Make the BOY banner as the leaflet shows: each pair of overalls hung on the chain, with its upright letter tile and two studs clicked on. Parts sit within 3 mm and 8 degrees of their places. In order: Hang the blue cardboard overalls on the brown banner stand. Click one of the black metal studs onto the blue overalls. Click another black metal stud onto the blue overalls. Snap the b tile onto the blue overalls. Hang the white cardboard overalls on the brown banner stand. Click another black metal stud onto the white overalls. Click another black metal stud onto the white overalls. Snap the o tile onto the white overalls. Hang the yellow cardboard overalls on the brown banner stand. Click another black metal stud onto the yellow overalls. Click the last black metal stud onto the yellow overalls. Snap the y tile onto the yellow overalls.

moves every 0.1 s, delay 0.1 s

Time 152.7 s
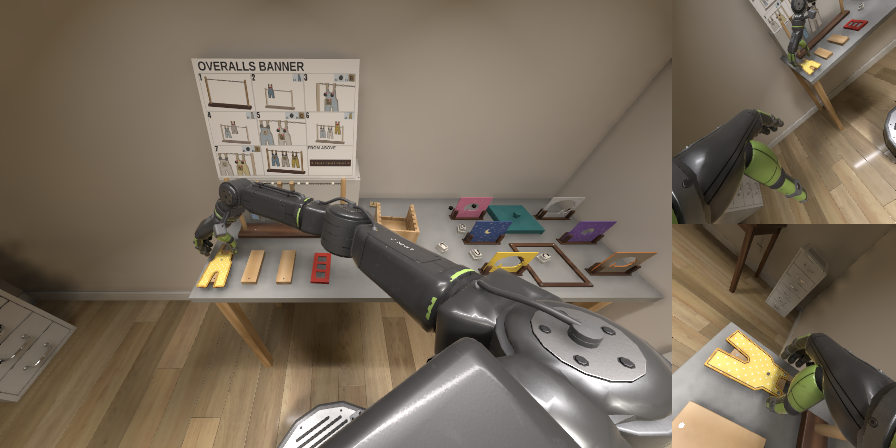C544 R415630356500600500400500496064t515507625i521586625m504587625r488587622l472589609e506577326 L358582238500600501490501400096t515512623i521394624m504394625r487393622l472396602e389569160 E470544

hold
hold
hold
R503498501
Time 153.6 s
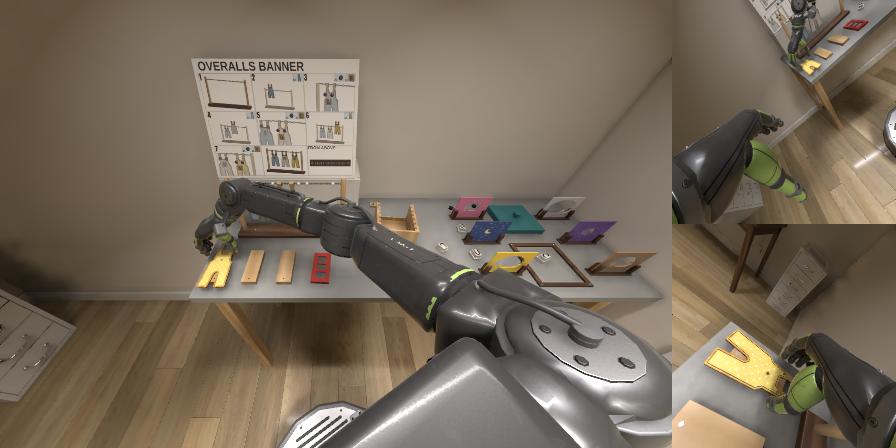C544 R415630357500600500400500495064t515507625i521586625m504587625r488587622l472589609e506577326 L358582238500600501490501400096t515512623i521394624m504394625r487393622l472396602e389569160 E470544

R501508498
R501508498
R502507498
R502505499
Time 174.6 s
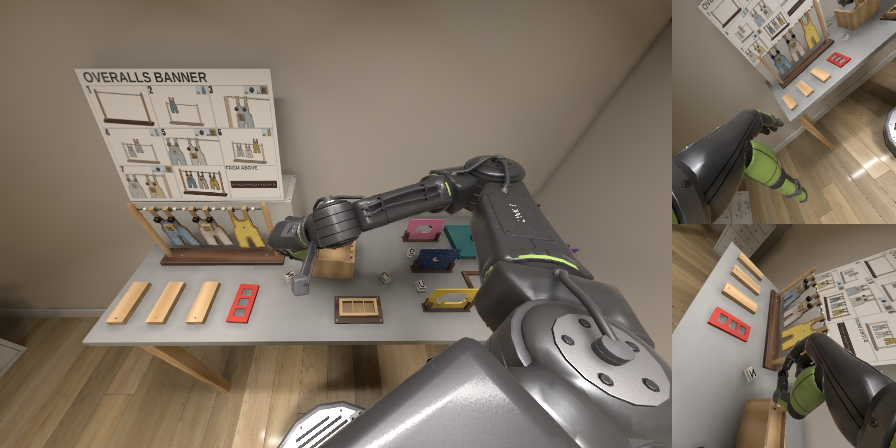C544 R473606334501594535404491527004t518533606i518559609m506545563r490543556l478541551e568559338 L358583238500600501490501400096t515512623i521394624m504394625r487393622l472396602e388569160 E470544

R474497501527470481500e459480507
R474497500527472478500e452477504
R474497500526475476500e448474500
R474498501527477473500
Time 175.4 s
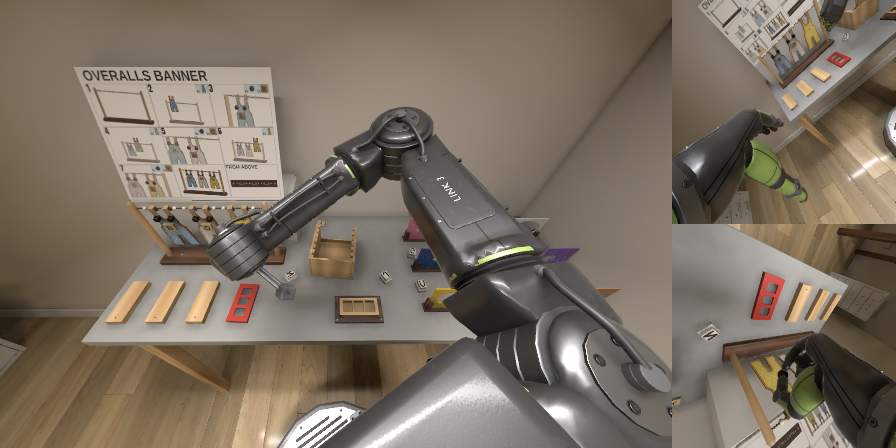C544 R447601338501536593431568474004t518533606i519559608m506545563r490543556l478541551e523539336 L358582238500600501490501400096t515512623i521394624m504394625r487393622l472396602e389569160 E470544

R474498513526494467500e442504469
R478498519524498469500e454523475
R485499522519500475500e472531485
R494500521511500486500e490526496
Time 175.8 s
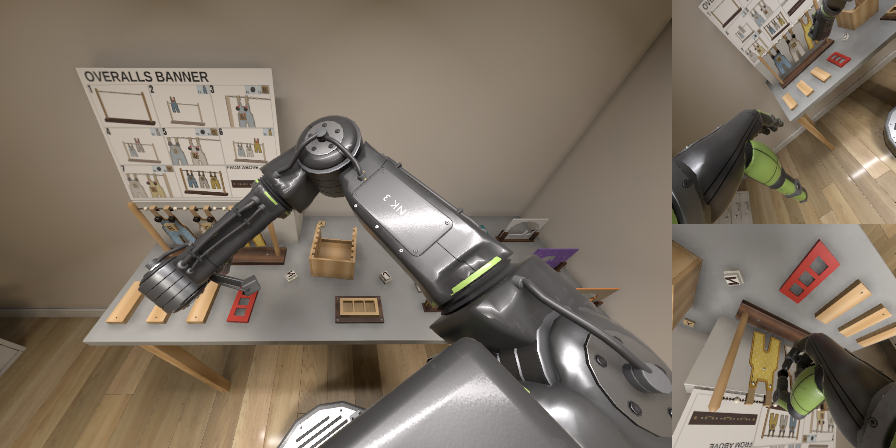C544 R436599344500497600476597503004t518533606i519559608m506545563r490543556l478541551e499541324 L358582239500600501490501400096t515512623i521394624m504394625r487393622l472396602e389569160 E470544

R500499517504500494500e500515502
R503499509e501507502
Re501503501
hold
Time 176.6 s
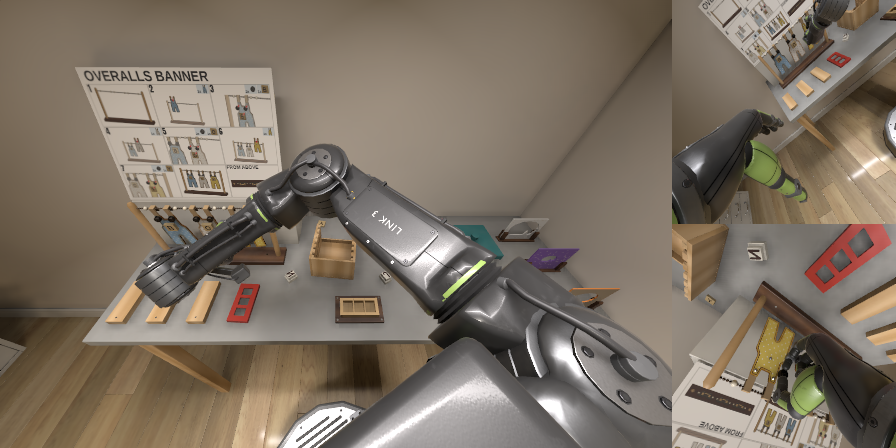C544 R434599351499488599490599512004t518533606i519559608m506545563r490543556l478541551e497549324 L358582239500600501490501400096t515512623i521394624m504394625r487393622l472396602e389569160 E470544

hold
R502499499
hold
hold
R501497503499500500500
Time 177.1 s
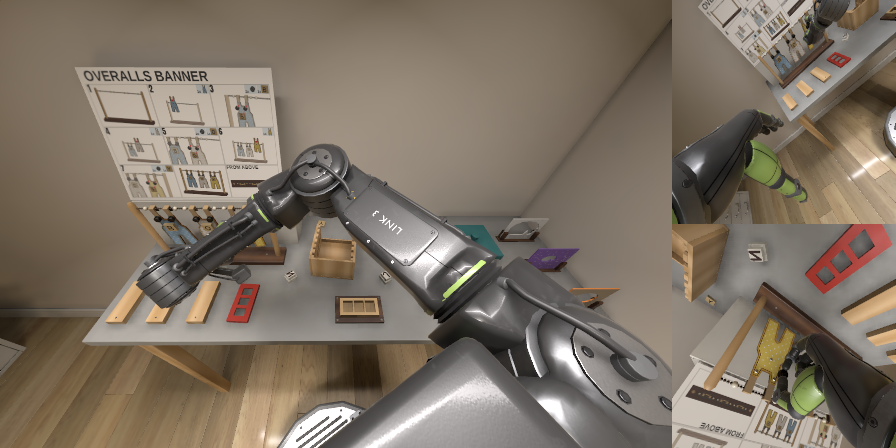C544 R434599351499488599490599512004t518533606i519559608m506545563r490543556l478541551e497549324 L358582239500600501490501400096t515512623i521394624m504394625r487393622l472396602e389569160 E470544

R500496508498500500500e503505503
R501496510e506508505
R502497509e505507504
R501497507t501504499i501491494e503504502
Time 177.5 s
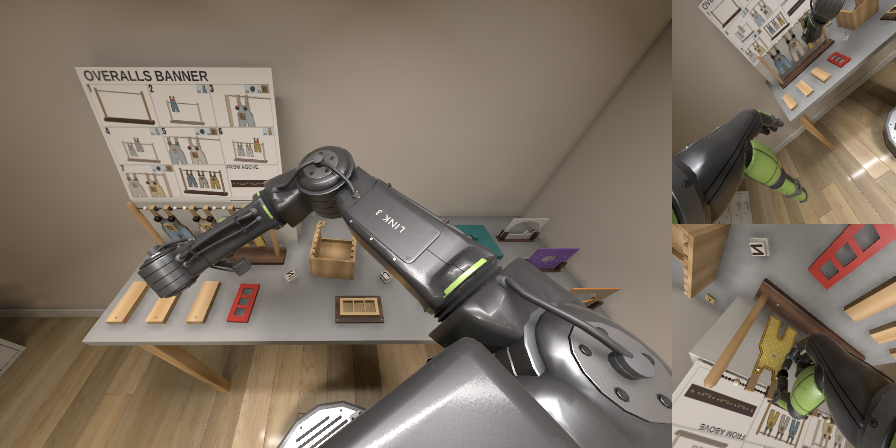C544 R434598355499490599490599510004t518533606i519559608m506545563r490543556l478541551e499550325 L358582239500600501490501400096t515512623i521394624m504394625r487393622l472396602e389569160 E470544

R501498505e501505501
R501499504e503507502
R500499505502500501500e502510502
R500500506508500501500e499516498
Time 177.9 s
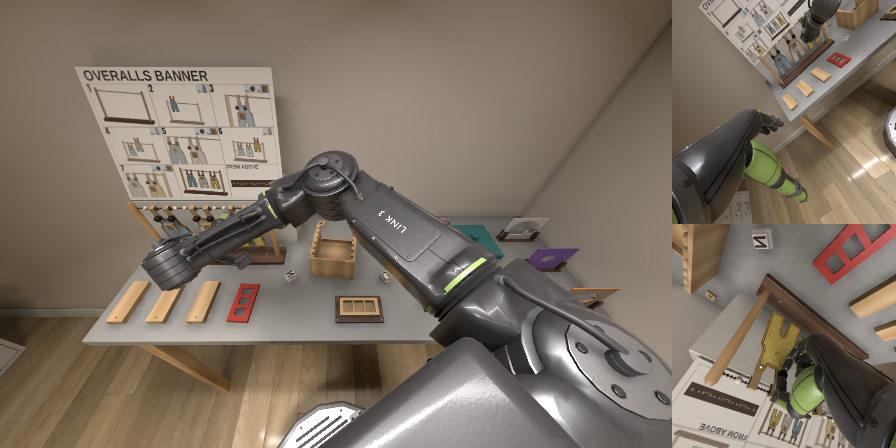C544 R434598358499489599490599511004t519532607i519558607m506545563r490543556l478541551e501554327 L358582239500600501490501400096t515512623i521394624m504394625r487393622l472396602e389569160 E470544

R501502507515500500500e495525496
R501501507519499500500e495528495
R501501507519499500500e498525495
R501500505512500500500i501493496e500519496
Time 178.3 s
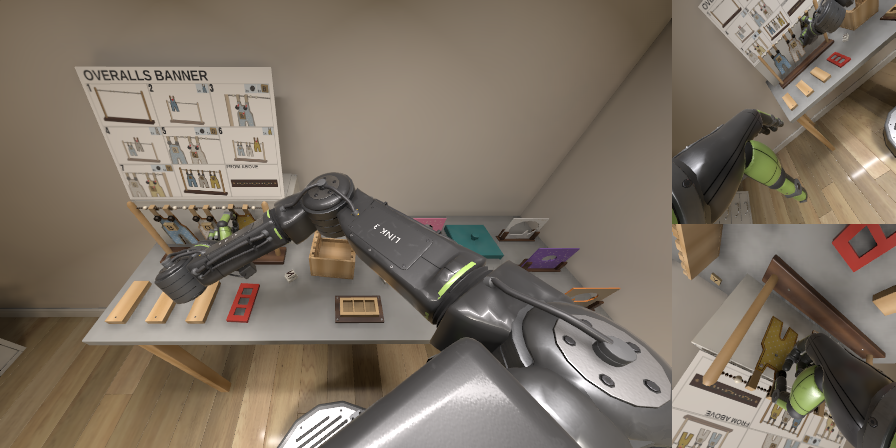C544 R433598360499468595490594532004t519532607i519558607m506545563r490543556l478541551e500562326 L358582239500600501490501400096t515512623i521394624m504394625r487393622l472396602e389569160 E470544

R501499504e500510498
R502498504e501503500
R502498504
hold
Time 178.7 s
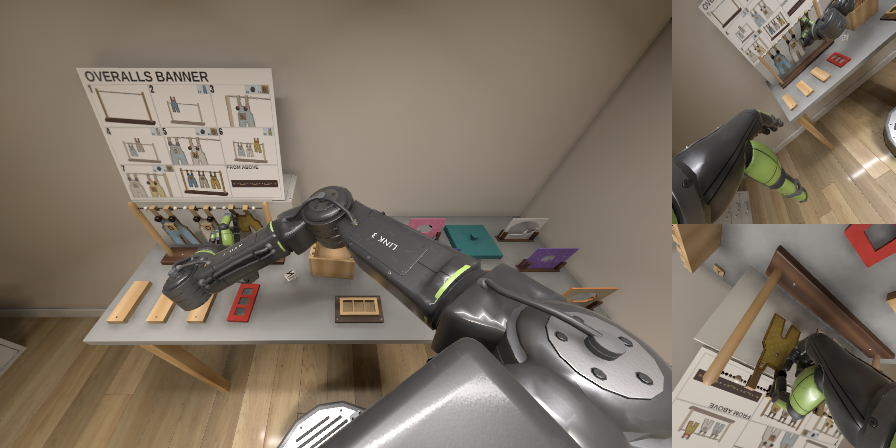C544 R433598361499461592490592539004t519532607i518558607m506545563r490543556l478541551e500568325 L358582239500600501490501400096t515512623i521394624m504394625r487393622l472396602e389569161 E470544

Rt499506497
Rt499508496i501492496m500500501r500500501
R501498505t500514492i503487492
R501497505t501518490i504484490e503502501
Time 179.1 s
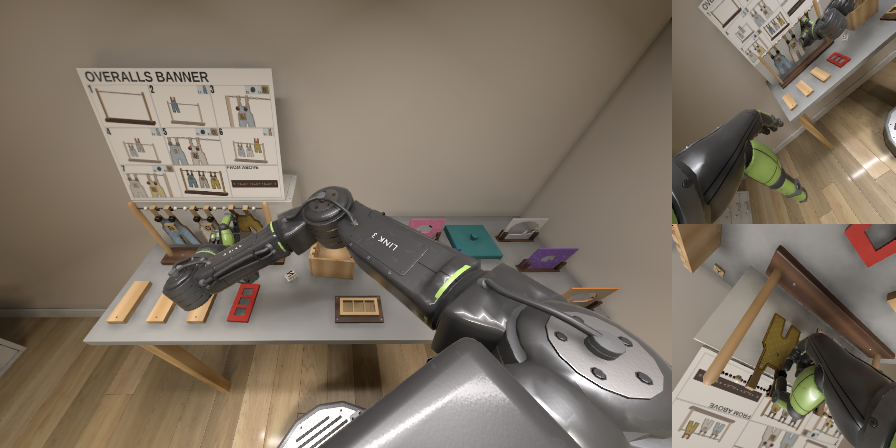C544 R433598361499461592490592539004t519532607i518558607m506545563r490543556l478541551e500568325 L358582239500600501490501400096t515512623i521394624m504394625r487393622l472396602e389569161 E470544

R501497506e504507501
R501496508m500500499r500500499e503505501
R502495510e502503501
R502495511e504501502
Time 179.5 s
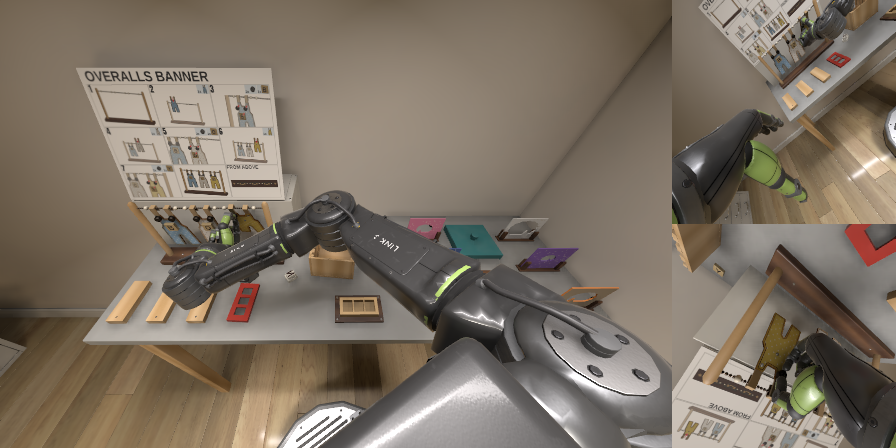C544 R433598361499461592490592539004t519532606i518558607m506545563r490543556l478541551e501571326 L358582239500600501490501400096t515512623i521394624m504394625r487393622l472396602e389569161 E470544

R501495512500500501500e502503501
R501495511e503503501
R502497506e502504500
R502498501e499506498
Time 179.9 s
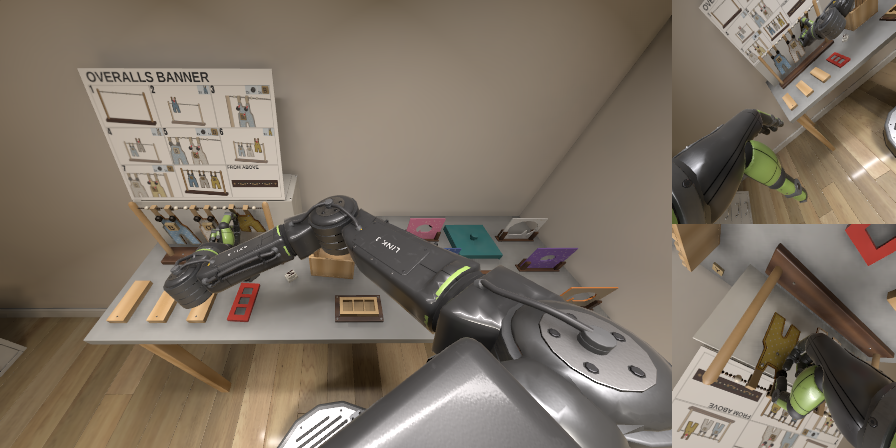C544 R433598362499461592489592538004t519533606i518559607m506545562r490543556l478541551e502573326 L358582239500600501490501400096t515512623i521394624m504394625r487393622l472396602e389569161 E470544

R501500498e499507497
R501501495e499506497
Re497505497
Rt501518488
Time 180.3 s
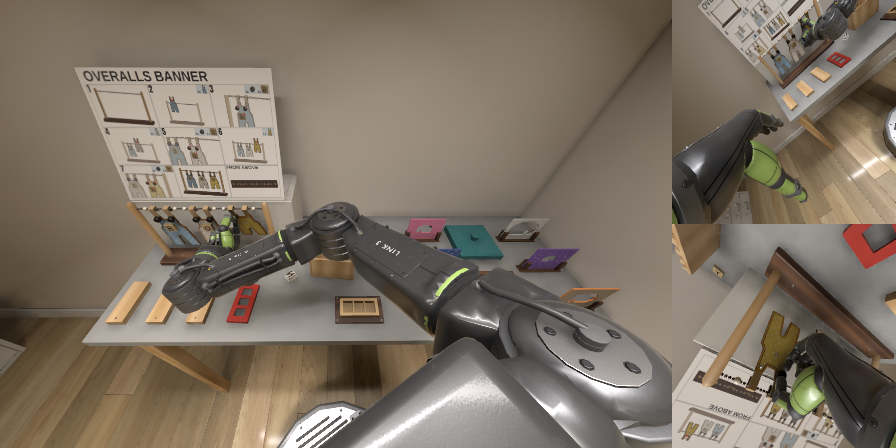C544 R434599359499461592490592539004t519532607i518558607m506545562r490543556l478541551e503576324 L358582239500600501490501400096t515512623i521394624m504394625r487393622l472396602e389569160 E470544

R501498498
hold
hold
hold
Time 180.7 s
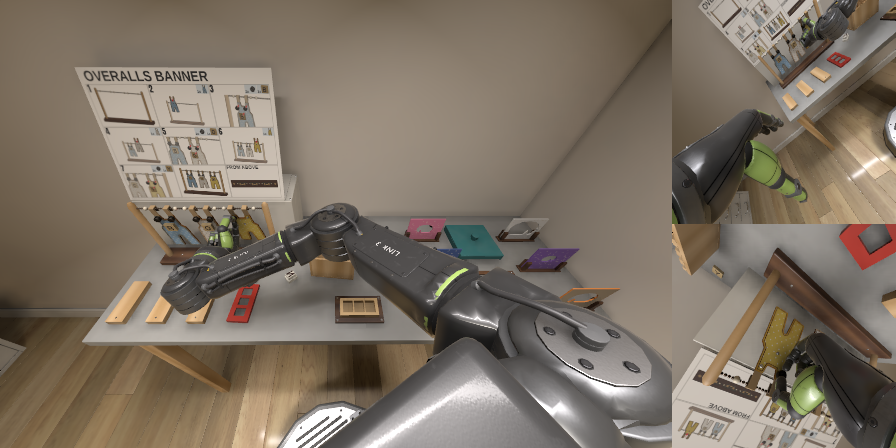C544 R433599359499461592490592538004t519532607i518558607m506545562r490543556l478541551e502576324 L358582238500600501490501400096t515512623i521394624m504394625r487393622l472396602e389569160 E470544

R502498502
R502497503e501504499
R501496505e501506499
R501496507e502503500
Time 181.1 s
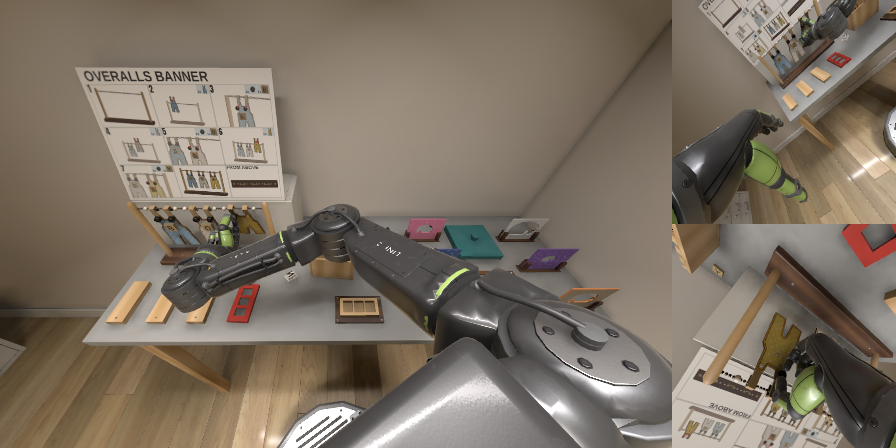C544 R433598360499461592490592538004t519533607i518558607m506545562r490543556l478541551e503577324 L358582239500600501490501400096t515512623i521394624m504394625r487393622l472396602e389569160 E470544

R502495511e501500501
R502493514
R502493514
hold
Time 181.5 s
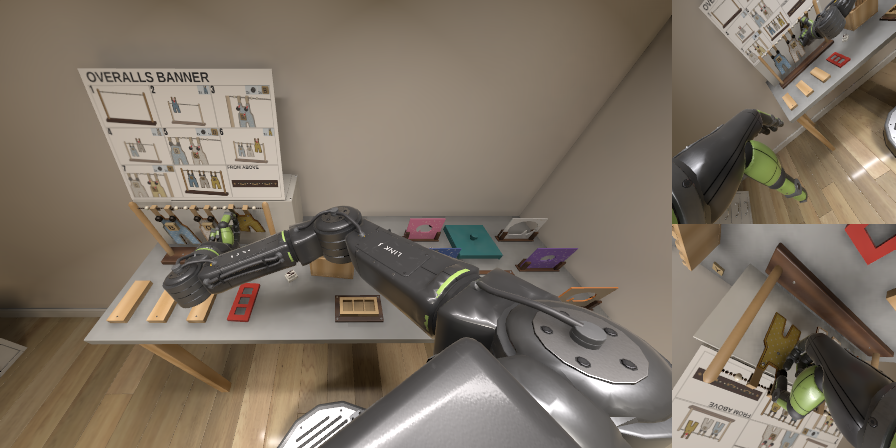C544 R433598362499462592490592538004t519534605i518560607m506545562r490543556l478541551e504578326 L358582239500600501490501400096t515512623i521394624m504394625r487393622l472396602e389569161 E470544

R502497508t501516492
R502500502
R502502497
R502502494e498507496
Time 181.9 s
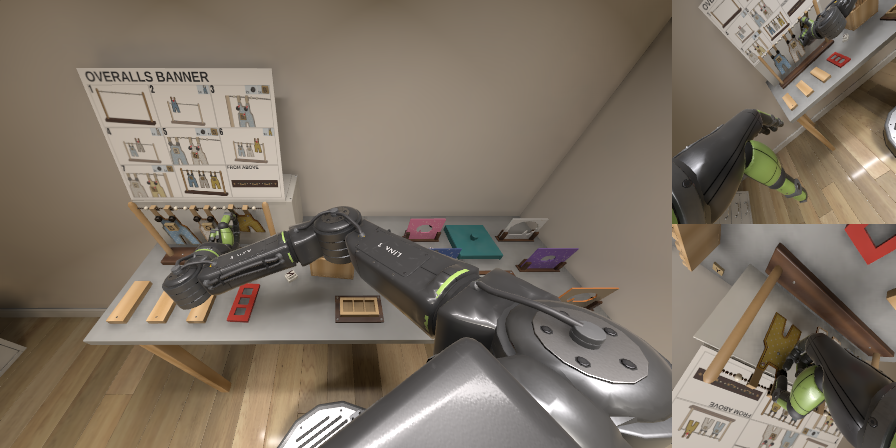C544 R433598361499461592490592538004t519533606i518559608m506545562r490543556l478541551e504578325 L358582239500600501490501400096t515512623i521394624m504394625r487393622l472396602e389569160 E470544

R501501494e498507496
Rt501518489i504483489
hold
hold
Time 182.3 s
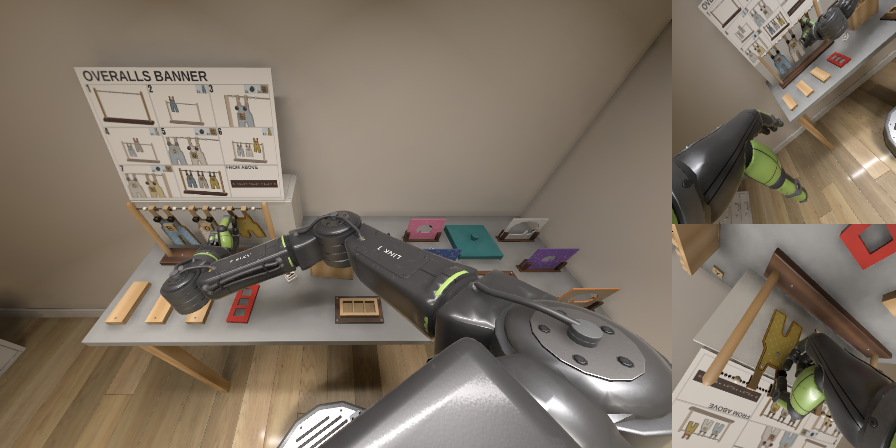C544 R433599359499461592490592538004t519533607i518558608m506545562r490543556l478541551e503580323 L358582238500600501490501400096t515512623i521394624m504394625r487393622l472396602e389569160 E470544

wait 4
R501498499
hold
hold
hold
Rt501510495i502491496
Rt501500500i500499500
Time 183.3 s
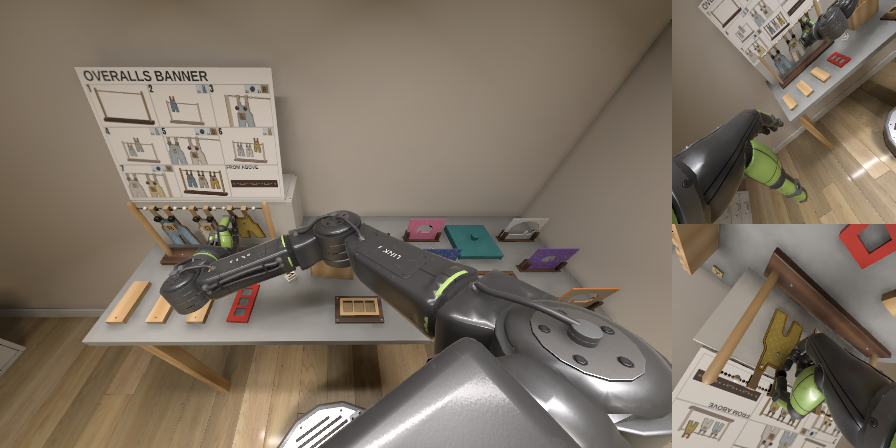C544 R433598359499461592490592538004t519533607i518558608m506545562r490543556l478541551e503580323 L358582238500600501490501400096t515512623i521394624m504394625r487393622l472396602e389569160 E470544

Rt500498500i500502500
Rt500495501i499505500
Rt499494501i499507500m500499503r500499502l500499501
Rt499498499m500499507r500497503l501497503
